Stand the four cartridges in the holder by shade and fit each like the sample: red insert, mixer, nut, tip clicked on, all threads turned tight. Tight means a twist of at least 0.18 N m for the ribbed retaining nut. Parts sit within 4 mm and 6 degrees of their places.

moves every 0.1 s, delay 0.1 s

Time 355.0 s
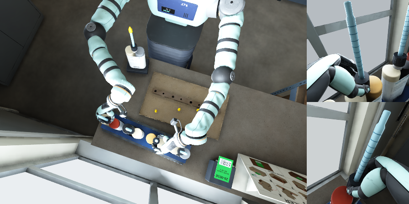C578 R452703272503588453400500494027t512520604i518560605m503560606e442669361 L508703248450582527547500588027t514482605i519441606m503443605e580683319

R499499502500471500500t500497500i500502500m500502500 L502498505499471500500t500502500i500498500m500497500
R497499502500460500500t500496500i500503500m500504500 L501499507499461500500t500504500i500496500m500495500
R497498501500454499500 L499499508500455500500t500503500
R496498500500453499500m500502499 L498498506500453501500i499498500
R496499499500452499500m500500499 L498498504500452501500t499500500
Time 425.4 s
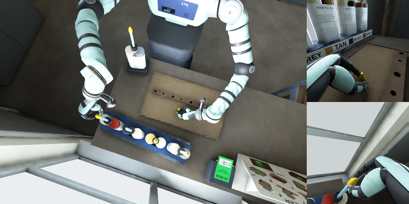C578 R451664273519596478411507455014t513522604i513558605m505538555e448639365 L542757294459574553579500561005t513473605i513447605m506463562e622717343

R499481511500500501500m500499504 L495478499500498500500t500491497i501509497m500500497
R502483515499499501500t500499501 L491473496500495500500t501488496i502511496
R505484522499498501500m500500502 L485464492500493500500m500500497
R509485527m500500502 L479456489500490500500m500500497
R511487530500497500500 L476453488500487500500i501510497
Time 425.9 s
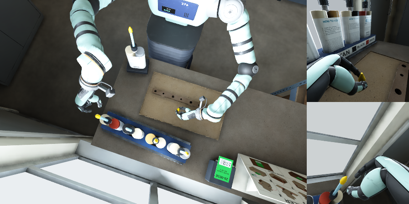C578 R452656279518596477412505454015t513520604i513558605m505537560e443634369 L539745291456574550575500566003t513472604i514449605m506463559e623712340

R512489531500496500500 L475452487500485500500m500500497
R513489531500496501500m500500501 L474452487500484500500t501490497
R514490531500497501500 L474452486499483501500
R514491532500496500500 L474452486499482501500m500500498e484479483
R514492532500496500500m500499501 L473453486500481500500e479479482
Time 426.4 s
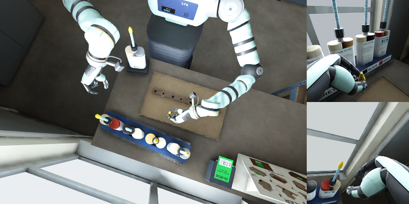C578 R460650296517596476415503448015t513520605i513558605m505537562e433627382 L523717281443574534551500586003t513472604i513448605m506463555e618697329

R514492531500496500500e493489518 L472453486500480500500
R514493531500496500500 L472453486500481500500m500499498
R515493532500496501500 L472453486500481501500
R515493531500496501500 L472454486500481501500
R515493530500497500500 L471454486500482500500
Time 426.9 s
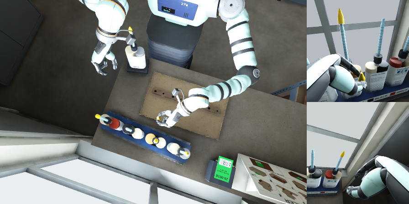C578 R467647313518596476419501441014t513520605i513558605m505536562e429622392 L508692272434574512517500598003t513472604i513448605m506462553e603682320

R514494529500497500500 L471455485500483500500
R512495526 L470456485499484500500
R511495522501498500500 L470457485499485500500
R509496517 L472461485500488500500
R507497512 L475468486500491500500
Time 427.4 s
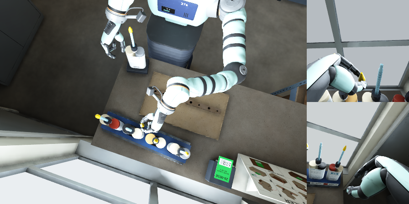C578 R474644327518596477422500438014t513520605i513558605m505536562e428618399 L491668262434574492488500599003t513472604i513448605m506462552e578664318

R504498507500500500500 L483483491500494500500
L491496495
R502498501 L497501497499498500500
hold
hold
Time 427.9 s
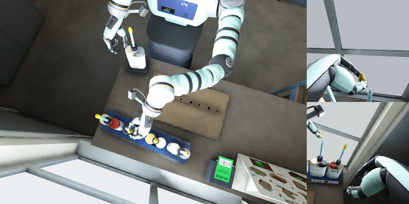C578 R475644329518596477422500438014t513520605i513558605m505536562e428617400 L484663257435575486480501598003t513472604i513448605m506462552e569660321

hold
hold
hold
hold
L502499502
hold
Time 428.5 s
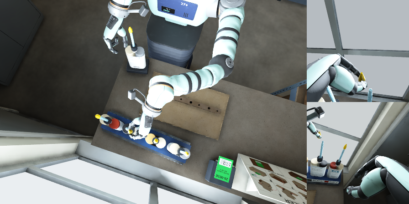C578 R475644329518596477422500438014t513520605i513558605m505536562e428617400 L484663258435575486480501598003t513472604i513448605m506462552e569660321

hold
hold
L497500504
L492501507
L491501508501500501500
L492501508
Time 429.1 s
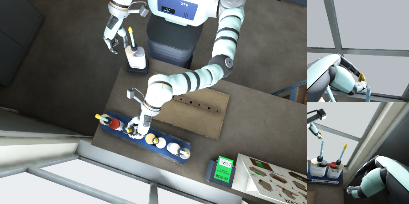C578 R475644329518596477422500438014t513520605i513558605m505536562e428617400 L482663259435574486480500598003t513472604i513448605m506462552e567660321

L496502505
L500502502
L501501501
hold
hold
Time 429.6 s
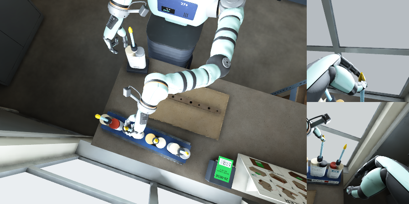C578 R475644329518596477422500438014t513520605i513558605m505536562e428617400 L480665260434574487480500598003t513472604i513448605m506462552e566661321

hold
L501501502
L501504502
hold
L501500501
hold
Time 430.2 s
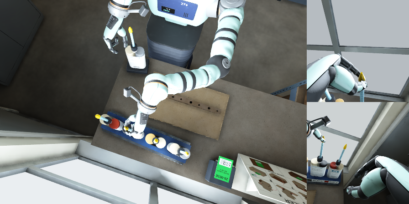C578 R475644329518596477422500438014t513520605i513558605m505536562e428617400 L480666261434574487480500598003t513472604i513448605m506462552e567662321

hold
L501501501
L501503501
L501503501
L501503501
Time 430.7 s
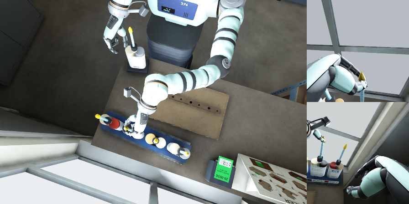C578 R475644329518596477422500438014t513520605i513558605m505536562e428617400 L480667261434574487480500598003t514471604i513448605m506462552e567663321

L501503501
hold
L500500501
L500498501
hold
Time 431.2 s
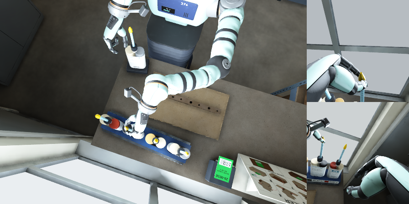C578 R475644329518596477422500438014t513520605i513558605m505536562e428617400 L480668261434574487480500598003t514471604i513448605m506462552e567663321

L501499501
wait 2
Lt500495499i501506499
Lt501500500i500501500
Lt500501500i500499500
Lt500501500i500498500
Lt500502500i500498500
L502497502t500503500i500497500
